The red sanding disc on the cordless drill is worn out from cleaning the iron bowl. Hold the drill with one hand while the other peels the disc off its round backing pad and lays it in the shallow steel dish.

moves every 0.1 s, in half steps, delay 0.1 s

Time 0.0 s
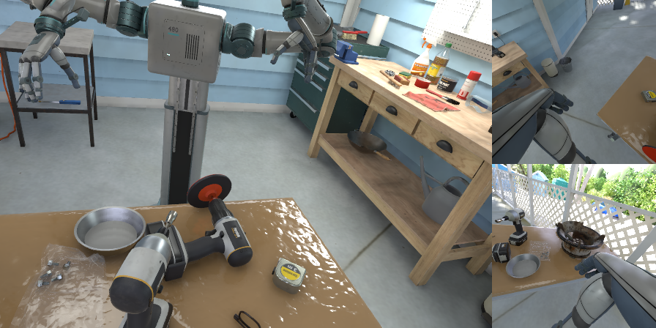C532 R394588444536592487463501407093t515490622i521603619m504605623r487605619l472601598e336552546 L540561480471591469405470502093t515510622i521397619m504395623r487394619l472398598e576552555

hold
R500504500 L500504500
R500516500e500516500 L500516500e500516500
R500530500e500532500 L500530500e500530500
R500542500e500542500 L500542500e500542500
R500552500e500544500 L499550498e501546502
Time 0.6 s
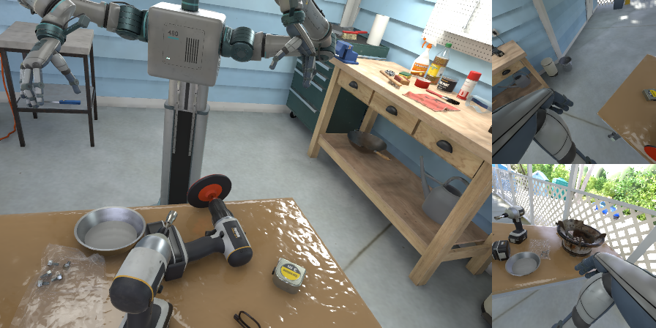C532 R394593444536592487463502407093t515490622i521603619m504605623r487605619l472601598e336555546 L540566480471590469405470502093t515510622i521397619m504395623r487394619l472398598e576555555

R500552500e500546500 L500552500e501548502
R500546500e500544500 L500546500e500546500
R500542500e500542500 L500544500e500544500
R500542500e500542500 L500542500e500542500
R500542500e500542500 L500542500e500542500
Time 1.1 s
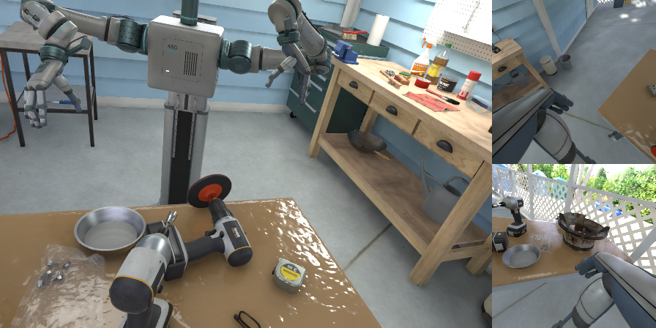C532 R394605444536592487463502407093t515490622i521603619m504605623r487605619l472601598e336567546 L540578480471591469405470502093t515510622i521397619m504395623r487394619l472398598e576568555

R500538500e500542500 L500540500e500540500
R500540500e500542500 L500540500e500542500
R500540500e500542500 L500538500e499540498
R500530500e500540500 L500530500e499534498
R500516500e502524499 L500516500e499520498
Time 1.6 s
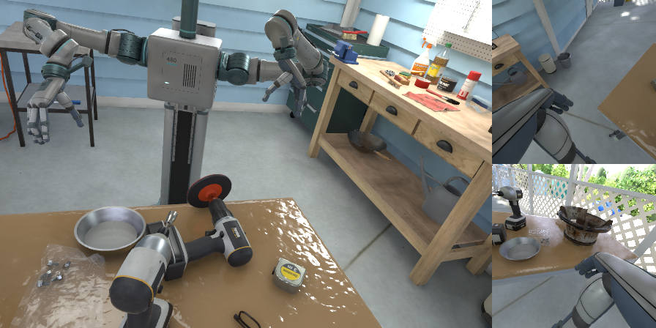C532 R395617444536592487463501407093t515490622i521603619m504605623r487605619l472601598e336579546 L540590480471590469405470502093t515510622i521397619m504395623r487394619l472398598e576579555

hold
L500500500
hold
hold
hold
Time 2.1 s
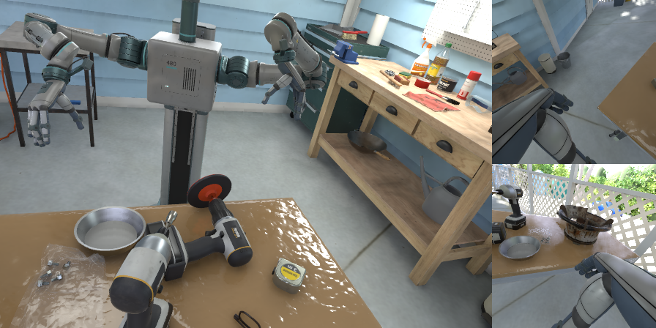C532 R395618444536592487463501407093t515490622i521603619m504605623r487605619l472601598e336582546 L540591480471591469405470502093t515510622i521397619m504395623r487394619l472398598e576582555

Rm500499500
Ri498500500m500485501r500493502l500498501
Ri496500500m500461494r500464501l501481507
Ri495500500m501442477r501442485l504457503
Rm502448466r503438464l509439482
Rm502469470r504460461l509450468
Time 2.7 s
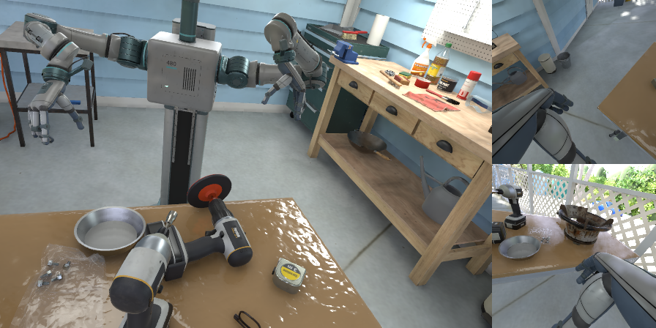C532 R394618444536592487463502407081t515490622i518603619m504568618r487572621l473583605e336582546 L540591480471591469405470502093t515510622i521397619m504395623r487394619l472398598e576582555

Ri499500500m501488483r503482471l507473470
Rm501496493r501495487l503492483
Rt500501500i500499500r500498494 Lt500499500i500501500m500501500r500501500l500501500
R510500500498498501500t500512500i499489503l501499497 L512498483497500492500t500495500i500504501m500505500r500505500l500503502
R527498499494494502500r500500498 L531494455494502482500
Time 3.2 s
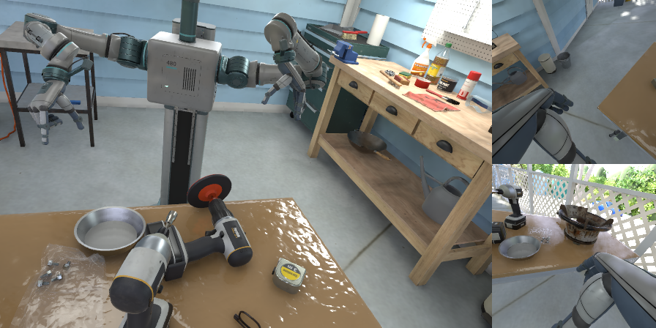C532 R394618444536592487463502407065t515490622i516603619m506536588r491531580l481533572e336582546 L540591480471591469405470502093t515510622i521397619m504395623r487395619l472399598e576582555

R537496499492492503500t500511500 L540492435492502473500t500495500m500504500r500504500
R542496498491492505500t500512500i500490502 L542492428489504470500t500498500m500502500r500502500l500502501
R543496499491490505500t500511500i500489502 L543488425488506469500
R544498501491490505500t500510500i500488501 L545486421487506467500t500499500i500497499
R546498500489490506500t500507500i500488501 L541484416484508464500t500494501i500499500m500502500
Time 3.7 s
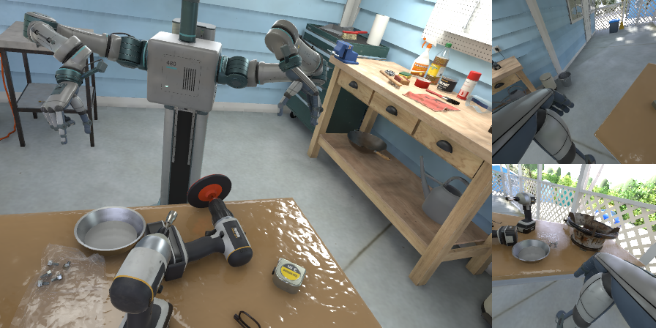C532 R404617444534592483470494405038t515508622i515587623m506536587r491531578l481532571e338580543 L550589463491592463400493507089t515504622i521400620m504400623r488400620l472402601e574577550

R548498500489490506500t500505500i500489500 L539482408483512462500t500500499i500501501m500501500
R551496500489490506500t500504500i500497500 L534480401483516460500t500501500
R556496499489488506500t500505500i500496500 L529476395482518458500m500499500e483500460
R556496499489488506500t500507500 L518476391482524455500i500501500
R557498498488488507500t500501499i500491499m500500499r500500499 L510480387484530454500i500501500
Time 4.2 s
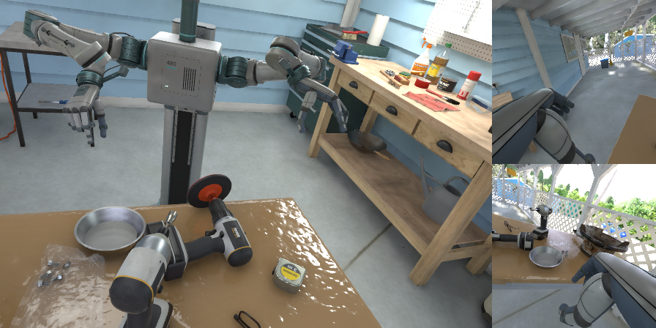C532 R417616444531592477480483404024t515517622i515575623m506536587r491531578l481532571e342577537 L561583437517585450406529517087t515503622i521401620m504401623r488400620l472403601e569575540

R560498498487488506500t501514496i502481496m500499496r500499496l501500497 L496482386484534454500
R561496500487486506500t500501500i500498500m499500500r500500499l501500500e522500470 L483486386487538454500
R561496500488486507500t500501501i500507501m500500501r500500501e525496470 L469492390490542455500
R564498500486486508500m500501502e531490468 L455502395494548457500
R564498497485486507500r500500501e529492469 L444514407498550458500
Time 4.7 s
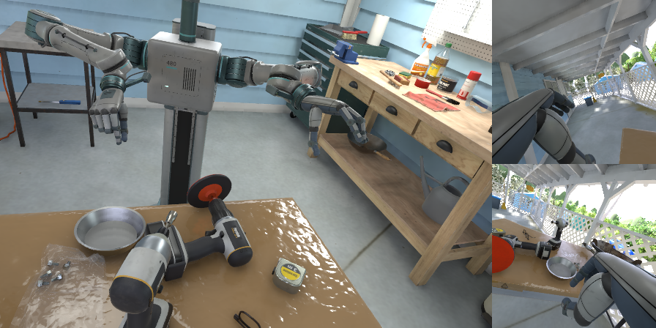C532 R433615443528591470493471405012t515524622i516567623m506536586r491531577l482532570e348575529 L559578406530568433436566539088t515504622i521402620m504401623r488400620l472403601e563576529

R566496499485486507500 L436524416502550460500
R564498500488486507500 L429534426507550464500
R561498500488486507500 L426542439513550464500
R560500498487486506500 L429550452517550466500
R561498500487488506500 L427560463519548469500
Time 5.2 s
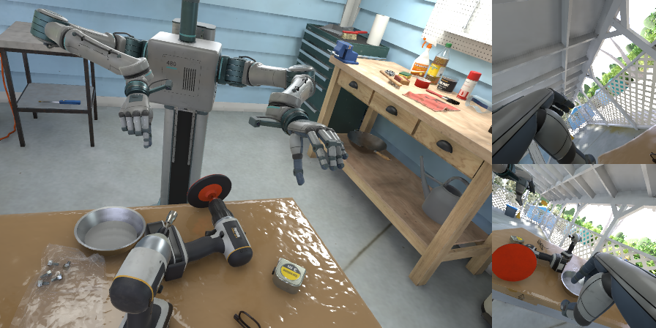C532 R451615443526589462508459409017t515523622i515572623m506536587r491531578l482532570e358572521 L542586384520564425486577562088t515504622i521402620m504401623r488400620l472403601e556578519

R553498499489490506500e533498477 L437556476520540474500
R541498500491492505500e523504481 L452548487518532478500
R534500501492492503500 L459542494516526482500
R528500500492492503500 L459542497516524488500
R523500500494494502500 L468536498513518490500
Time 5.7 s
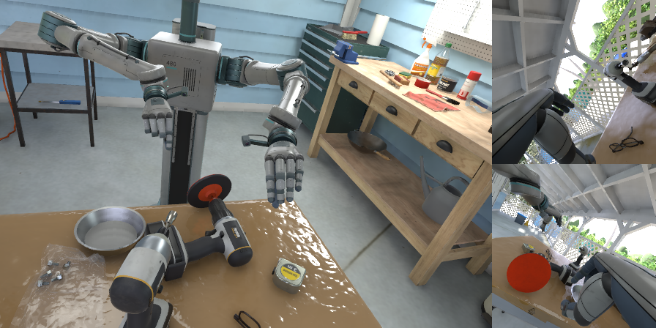C532 R464614442525586456518451415017t515523622i515572623m506537587r491531578l482532570e366571515 L526600379511573432526564573088t515504622i521402620m504401623r488400620l472403601e546573513

R517500499496496501500 L487520500508510491500e423442487
R518500501496496501500 L492518503508508491500e418450486
R518498501496496501500 L494510502508508491500e429470488
R517498499497496502500 L488522504511510491500
R524500499495496504500 L484534505516514488500
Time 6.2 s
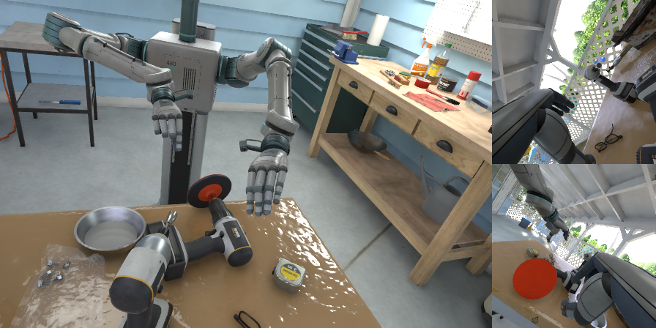C532 R469614442525585454523448418017t515523622i515572623m506537587r491531578l482532570e369571513 L521606379509577437540555573088t515504622i521402620m504401623r488400620l472403601e527561509

R536500500492492503500 L476550511522520483500
R543502499491490505500 L472556517528522478500
R540500499491492505500 L477552519528520478500
R540500499491492505500 L479550522527520479500
R540500499491490505500 L484546525527518479500
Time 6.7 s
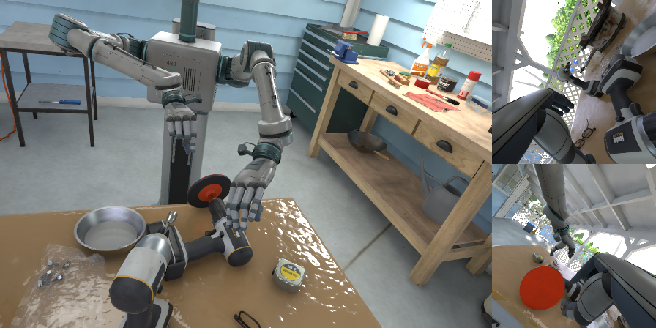C532 R479614442525583450531444423017t515523622i515572623m506537587r491531578l482532570e376571510 L515619383514587453561530573088t515504622i521402620m504401623r488400620l472403601e515564504

R528502500e518508491 L489532519520512484500
R511502501498498501500 L496514508
hold
R500498500
L500500500
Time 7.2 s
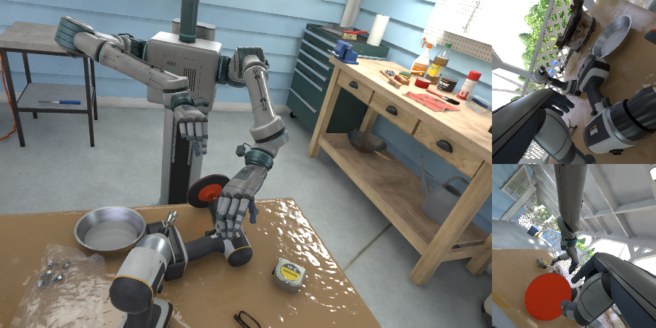C532 R485614442526581448536442427017t515523622i515572623m506537587r491531578l482532570e381571508 L513626387520591464570513570088t515504622i521402620m504401623r488400620l472403601e511567502

hold
hold
hold
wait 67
L503520498501502502500
L505544496t500499500i500501501m500501500r500501500
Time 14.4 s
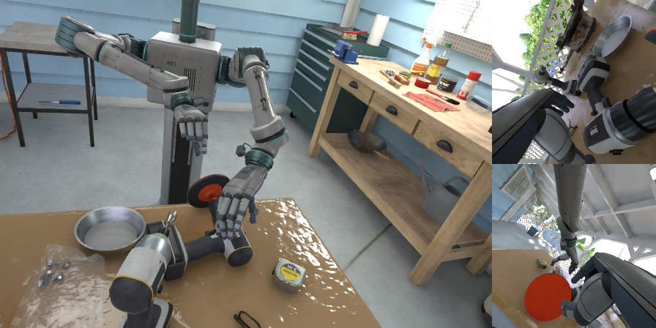C532 R485614442526581448536442427017t515523622i515572623m506537587r491531578l482532570e381571508 L513626387520591464570513570088t515504622i521402620m504401623r488400620l472403601e511567502

L507562492501500502500
L507564489501500502500t500498500m500502500r500502500l500501501
L507560489i500501500
L505550491
L503528495
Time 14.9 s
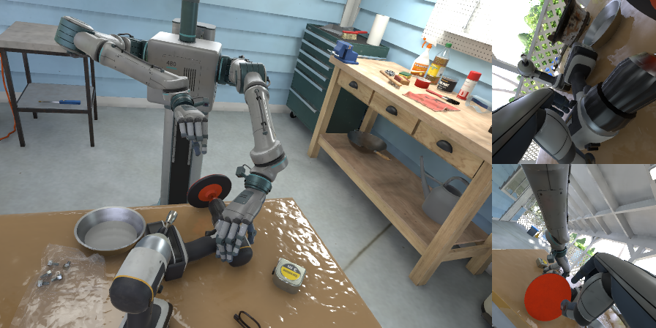C532 R485614442526581448536442427017t515523622i515572623m506537587r491531578l482532570e381571508 L515642385518592465570513570084t515502622i521403621m504402623r488403620l472404601e514578499

hold
L498500501
hold
hold
hold
hold
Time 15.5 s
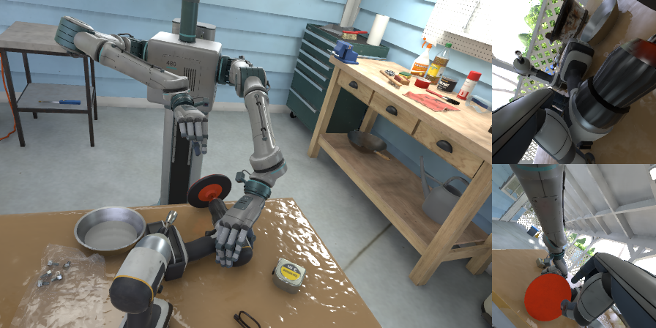C532 R485614442526581448536442427017t515523622i515572623m506537587r491531578l482532570e381571508 L515644385518592465570513570084t515502622i521403621m504403623r488403620l472404601e514581498

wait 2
Lt500496500i500516502m500505500r500504500l500504502
hold
Lt500496500m500505500r500504500
Lt500501500i500503501m500505500r500504500l500504502
Lt500502500m500505500r500504500l500504502
Lm500505500r500504500l500504501
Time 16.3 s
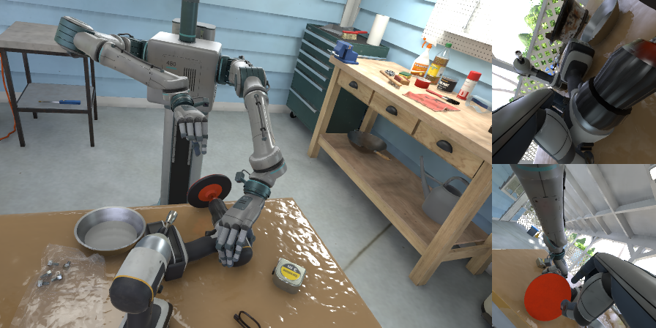C532 R484614441526581448535442427017t515523622i515572623m506537587r491531578l482532570e381571508 L515644384518592465570513570073t515499622i521414623m504408623r488407620l472408603e514581498

Li500501500m500505500r500504500l501504501
Li500499500m500505500r500504500
Lm500505500r500504500l500499500
Lm500505500r500504500l500499500
Li501500500m500505500r500504500
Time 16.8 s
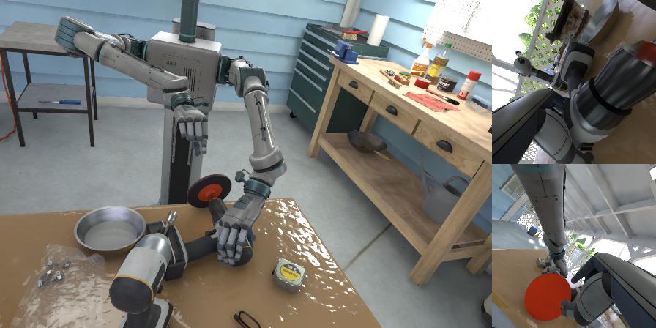C532 R485614442526581448536442427017t515523622i515572623m506537587r491531578l482532570e381571508 L515644384518592465570513570073t515501622i521410623m504416623r488414620l472413605e514581498

Lt501490501i500505501m500502500r500504500l500505501
Lt501474499i500513501m500506499
Lt502460495i500521501m500511498
Lt503464493i500521500
Lt504464491i500525498m500517496r500505500l500504501
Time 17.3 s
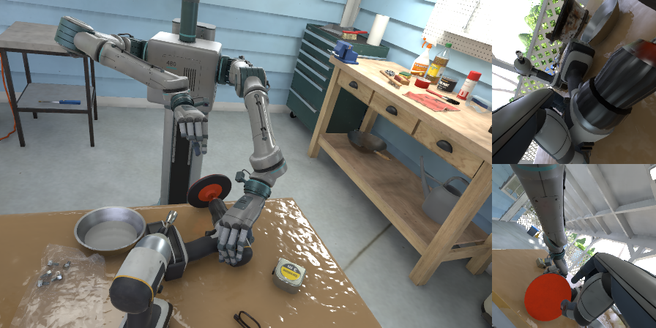C532 R485614441526581448536442427017t515523622i515572623m506537587r491531578l482532570e381571508 L515644384518592465570513570060t514490622i520413623m504418623r488418620l472417606e514581498

L500500500499500498500l500505501
L498492501495500494500m500518496r500506499
L498480504493500488500t504464491i500519499r500505499
L496466508488500482500
L493456511484500477500e472436520
L490452513483500475500
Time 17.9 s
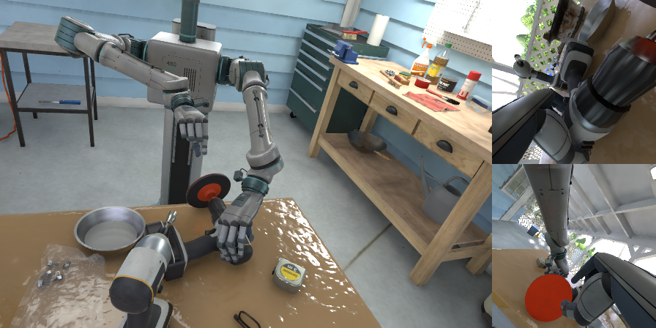C532 R485614441526581448536442427017t515523622i515572623m506537587r491531578l482532570e381571508 L515642385525588461571510569057t515489623i520416623m505418623r487421619l472422607e512574500

L491452515481500477500i501522499m499519496
L490454516481500479500
L488460514484502482500
L487468510487504487500t501466491
L491476507489504493500
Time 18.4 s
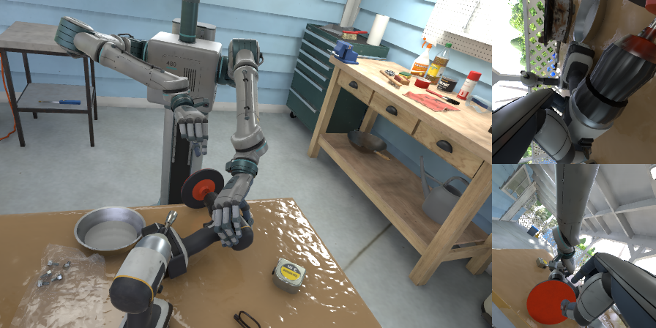C532 R485614441526581448536442427017t515523622i515572623m506537587r491531578l482532570e381571508 L514632387544576452572503570057t516489623i519415623m505418624r487420619l472422607e505562505

hold
Lt500466491
L497488502496506501500
hold
hold
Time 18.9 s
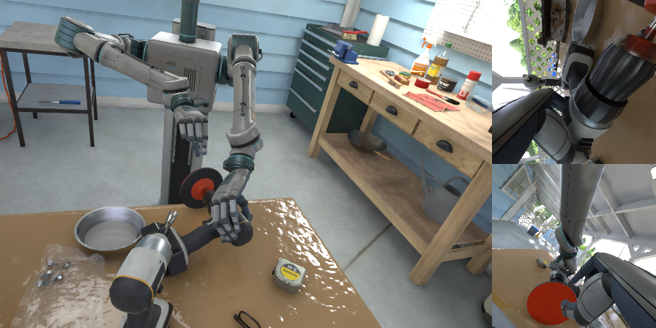C532 R485614441526581448536442427017t515523622i515572623m506537587r491531578l482532570e381571508 L514631388547573450571502570057t516489623i519415623m505418624r487420619l472422607e504559506

Lt499466491i502523499r501505500
hold
hold
Lt498466491
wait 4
Lt497466491m499519495
hold
hold
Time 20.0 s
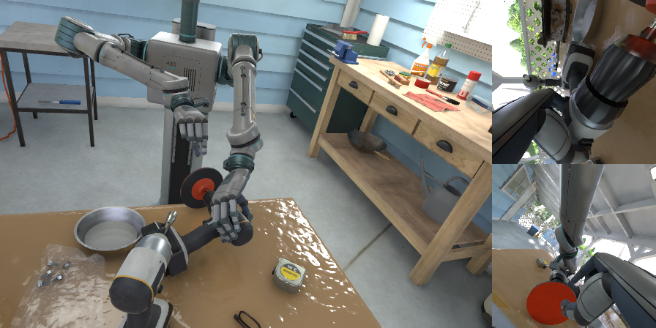C532 R485614441526581448536442427017t515523622i515572623m506537587r491531578l482532570e381571508 L513631388547573450572502570058t515489623i519415623m505418624r487420620l472422607e505559506

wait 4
Lt496466491i502522499r501506499
hold
R500498503
R501502494500496500500
R500510487501492502500
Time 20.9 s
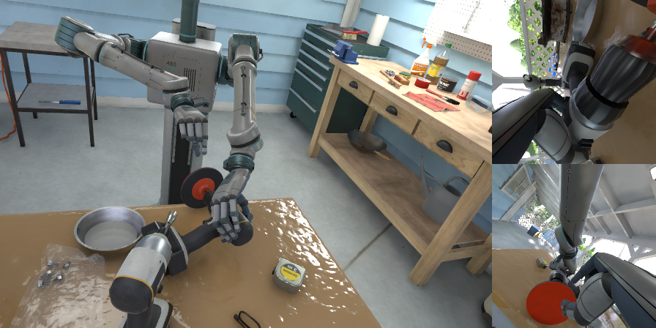C532 R485614441526581448536442427017t515523622i515572623m506537587r491531578l482532570e381571508 L513631388546573450572503570058t515489623i520415623m505418624r488421620l472422607e505559506

R499516480501490502500
R498518478503490500500
R500520487503494500500
R501520494
hold
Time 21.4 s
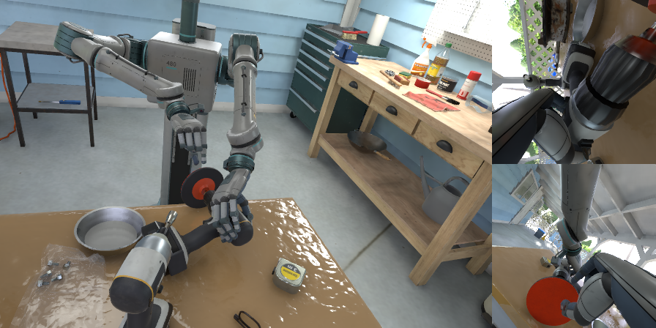C532 R485619436529583452541444428017t515523622i515572623m506537587r491531578l482532570e380575507 L513631388546573450572503570058t515489623i520415623m505418624r488421620l472422607e505559506

R500502503
hold
hold
Ri499500499
hold
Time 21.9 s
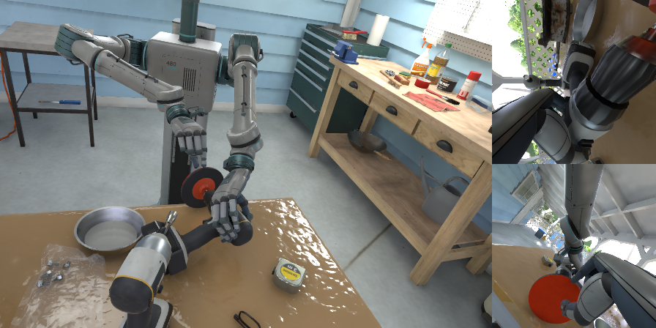C532 R485621436529583451541444429017t515523622i515572623m506537587r491531578l482532570e381576506 L513631388546573449572503570058t515489623i520415623m505418624r488420620l472422607e505559506

hold
R497498505 Lt496465490i503522499r501505499
R495500507
Ri500499500
R498498504
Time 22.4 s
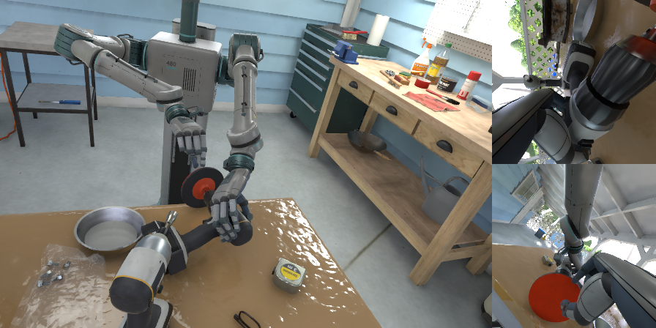C532 R485621436529583451541444428017t515523622i515573622m506537587r491531578l482532570e380576506 L513631388546573449572503570058t515489623i521415623m505418624r488420619l472422607e505559506

hold
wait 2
Ri500500501
R501496504
R499494506
hold
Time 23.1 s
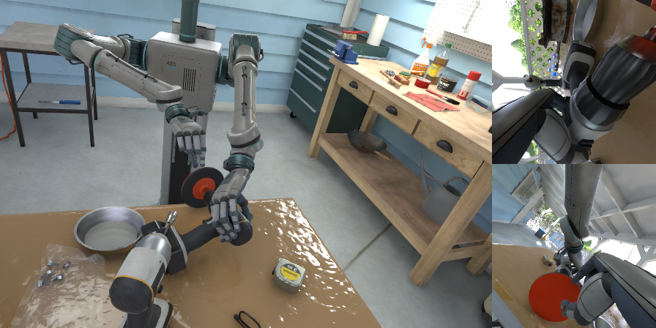C532 R484621437529583452541444428017t515523622i515572623m506537587r491531578l482532570e380576507 L513631388546573449572503570058t515489623i521415623m505418624r488420619l472422607e506559506

hold
hold
R501502502
R501504502
R501504502
R500502503
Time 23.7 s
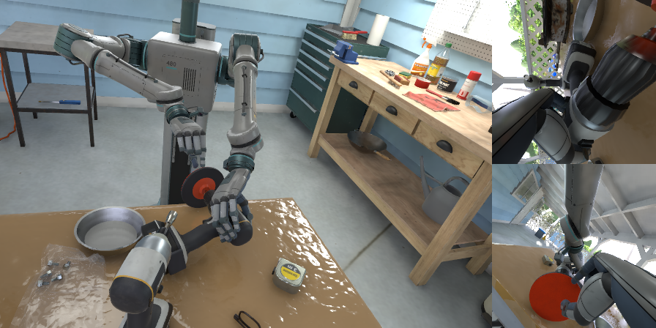C532 R485621437529583452541444428017t515523622i515572623m506537587r491531578l482532570e380576506 L513631388546573449572503570058t515489623i521415623m505418624r488420619l472422607e506559506

hold
R500502503
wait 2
R498506501i501499499
R498510501
R500512503
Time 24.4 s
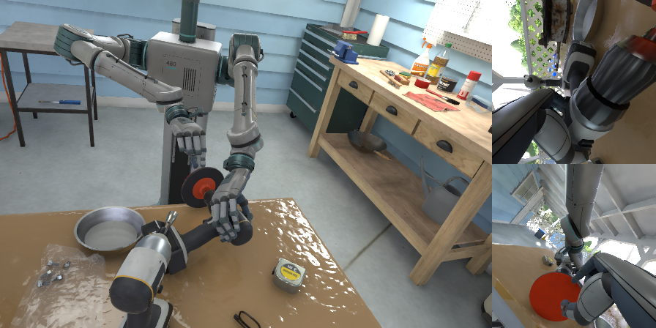C532 R485621437529582451541443429017t515523622i515573623m506537587r491531578l482532570e380576506 L513631388546573449572503570058t515489623i521415623m505418624r488420619l472422607e506559506

R498514504
R497514505i500496500e496512498
R497514505i500494500
R497514505i500492500
R495514504i501489500
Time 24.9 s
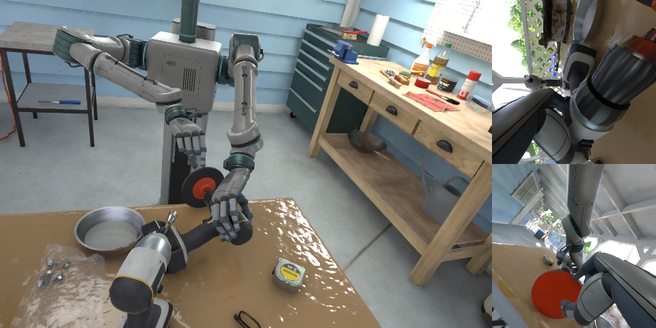C532 R484622438529582450541442429020t515523622i515579623m506537587r491531578l482532570e379578506 L513630388546573449572503570058t515489623i521415623m505418624r488420619l472422607e506559506

R495516504i501487500
Ri502485499
R497514502504500502500i502482499
Ri501489499
Ri499503500
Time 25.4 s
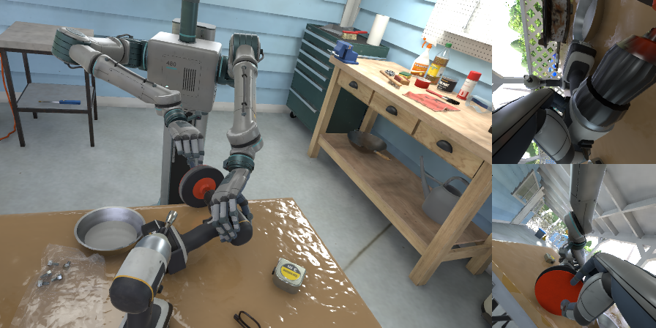C532 R483625438529583452542444429013t515523622i516565622m506537587r491531578l482532570e378579506 L513631388546573449572503570058t515489623i521416623m505418624r488420619l472422607e506559506

Ri499507501
hold
R500498503497500500500t500503499i499500500
R498496501491500495500t500508498i500494499m500499499r500500499l501500500 Lt498465490m498519494r501505500
R497496500484500490500t500505500i500495500m500499500
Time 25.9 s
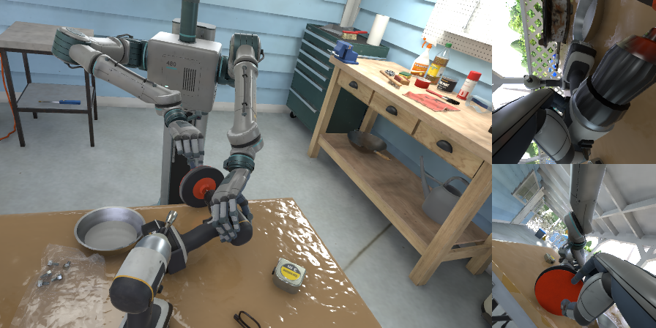C532 R483625439529582450541442430014t515524622i515570623m506537587r491531578l482532570e378579506 L513631388546573449572503569058t515489623i521415623m505418624r488420619l472422607e506559506

R496494501478500489500t500508498i501491499m500499499r500500498l501500499
R497494502477500487500t500501501i500500501m500500501r500500499l500501500
R498496504476500486500t500505499i500497499m500500499
R498496504479500486500t500498501i500503500m500501500r500500501
R498490504481500489500i500502500
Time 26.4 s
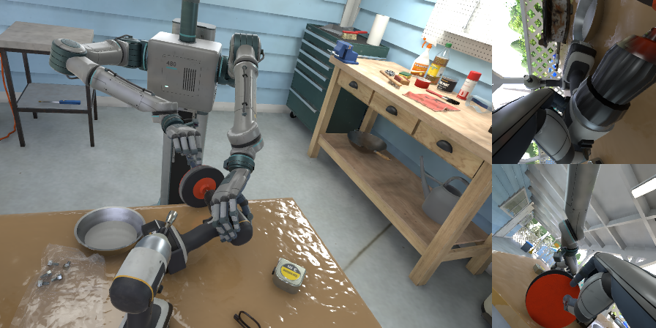C532 R483624438537567436534426442003t515532621i516563622m506536586r491531578l482532570e375587506 L513631388546573449572503569058t515489623i521416623m505418623r489420620l472422607e506559506

R498484504485500491500
R498488504491500495500
hold
hold
R500500503
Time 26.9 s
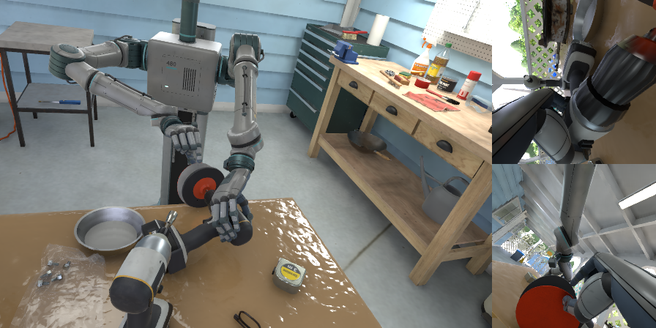C532 R483621438541559430530419449007t515529622i515566622m506537586r491531578l482533570e374591506 L513631388546573449572503569058t515489623i522416623m505418623r489420620l472422607e506559506

hold
R500500503
R500500503e496512501
Re496512501
hold
Li500521499
hold
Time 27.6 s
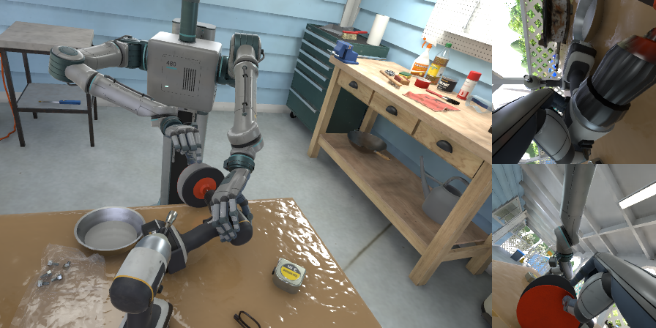C532 R483621438541559430530419449007t515529622i516566622m506537586r491531579l482533570e373593506 L513631388546573449572503569058t515489623i522416623m505418623r489420620l472422607e506559506

R500504503505500503500
R498512501517500509500
R498514501525500516500
R500512503528500516500
R500510503528500516500
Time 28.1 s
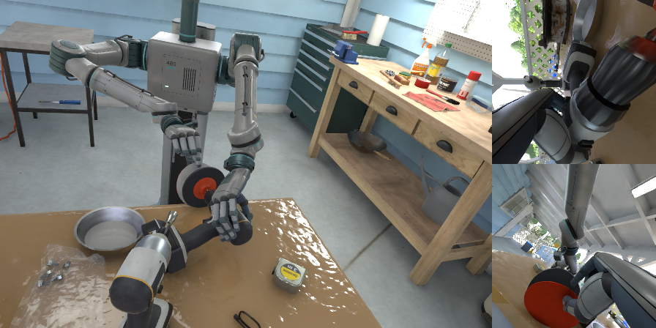C532 R483625438536571439536430439007t515529622i516566622m506537586r491531579l482533570e374589506 L513630388546573449572503569057t515489623i521416623m505418623r489420620l472422607e506559506

R500508500528500516500
R500506503521500514500t500503500
R498504507511500507500
R496502508
R495502509
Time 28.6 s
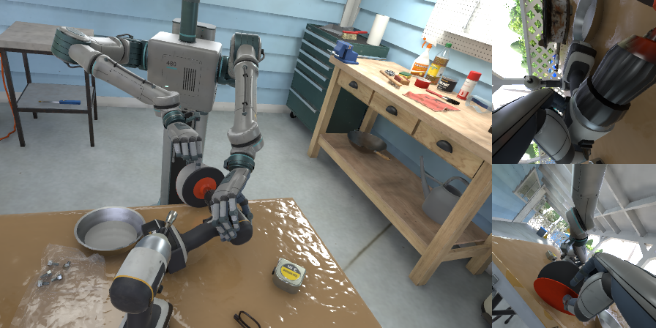C532 R482627439528584453542445428005t515532622i515566622m506537586r491531579l482533570e378579506 L513630388546573449572503569057t515489623i521416623m505418623r489420620l472422607e506559506

R496500508
Ri500504501r500500499
Rt501509497i501494499m500499499r500499498l501499499
Rt500501500i500499500m500500501r500500499l500500501
Ri500497500
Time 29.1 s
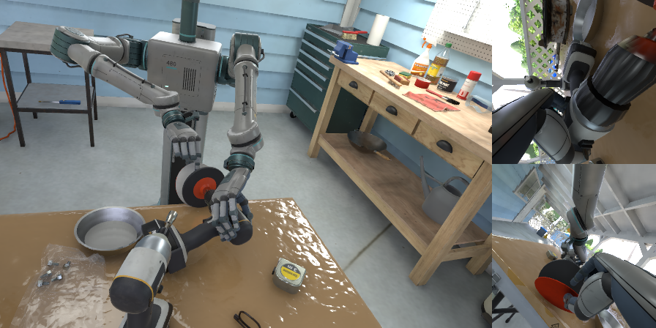C532 R482628440528584453542445428000t516536621i516565622m506536586r492531578l482532570e377579507 L513630388546573449572503569057t515489623i521416623m505418623r489420620l472422607e506559506

Rm500500501 Lt499465490i501520499
Ri500499500
Rl501500500
Rt500509497i501491498m500499498r500499498l501500499
Rt499504500i500496499m500500499r499500500l501500500
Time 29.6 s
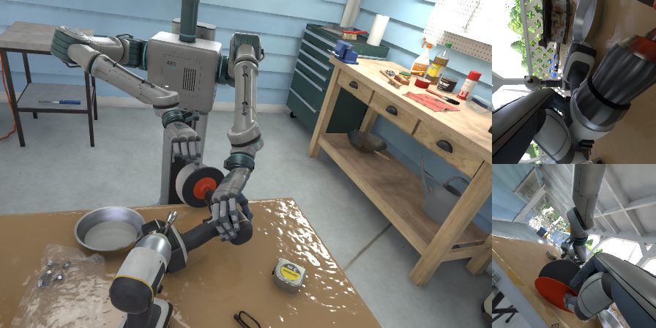C532 R482628440528584453542445428002t515533622i516564622m506536587r492531578l482532570e377579507 L513630388546573449572503569057t515489623i521416623m505418623r489420620l472422607e506559506

Ri500496499r499500500
Rt500500502i499505501m500501501
Rt500502501i499505501
Rt500504500r501500500
Rt500505500i500497500
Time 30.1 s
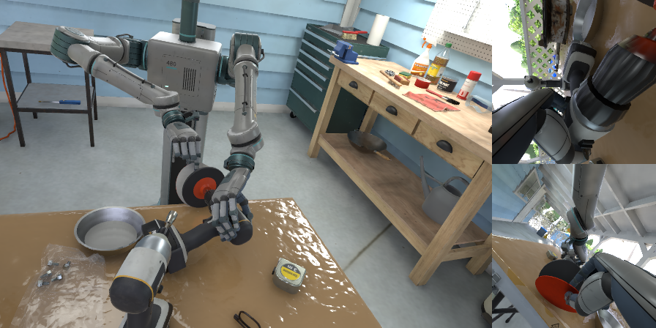C532 R482628440528584453542445428000t515538622i516563622m506537587r491531578l482532570e377579507 L513630388546573449573503569057t515489623i521416623m505418623r489421620l472422607e506559506

Rt500505500i500498500
Ri500497500
Rt500504499i501496499
hold
Ri501496499
Ri500499500
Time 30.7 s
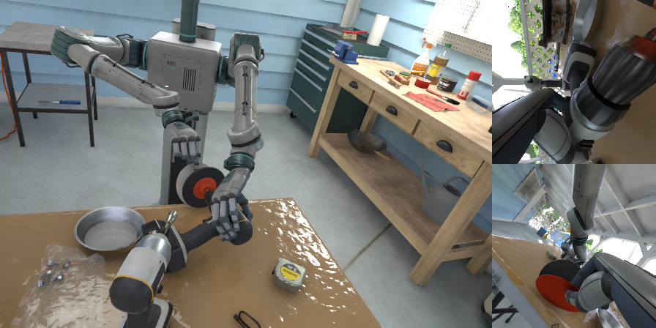C532 R482628440528584453542445428000t515541623i517557621m506538587r492531578l482532570e377579507 L513630388546573449573503569057t515489623i521416623m505418623r489420620l472422607e506559506

Ri499506501
Ri499502500
Ri500498499
Ri499504501
Rt499501499i499506501
hold
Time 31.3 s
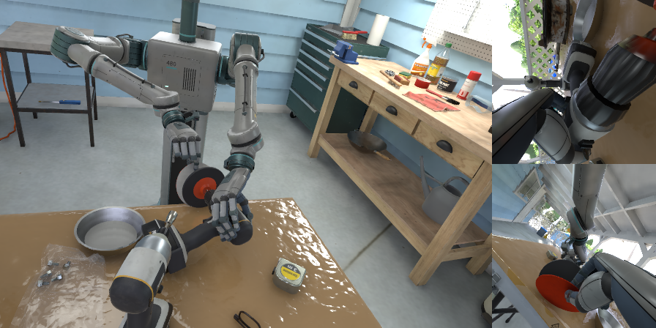C532 R482628440528584453542445428000t516541623i516558621m506538587r492531578l482532570e377579507 L513630388546573449573503569057t515489623i521416623m505418623r489421620l472422607e506559506

Ri500499500
Rt500501499i501496499
Ri501495499
Rm500499500
Rt500499500i499504501
hold
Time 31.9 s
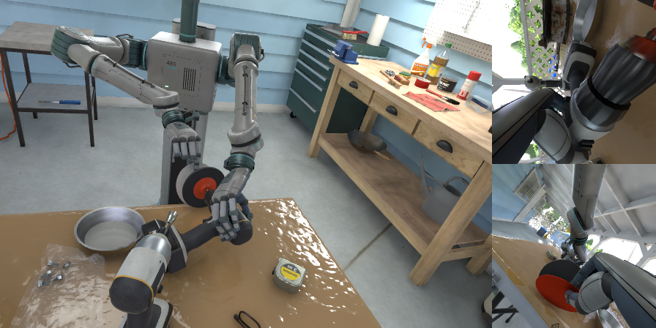C532 R482628440528584453542445428000t515540622i516560622m506537587r492531578l482532570e377579507 L513630388546573449573503569057t515489623i521416623m505418623r489420620l472422607e506559506

Ri499503501
Ri500498500
Ri501496500
Ri501495499
Ri501495499
